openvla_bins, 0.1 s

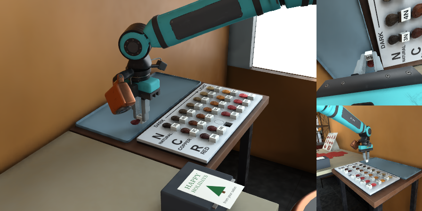R -50 29 1127, 3 89 46, 81 25 -53, 21. Base. Camera 589, -3 -89 -46

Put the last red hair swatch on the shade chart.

143 123 125 129 148 138 26 128 128 128
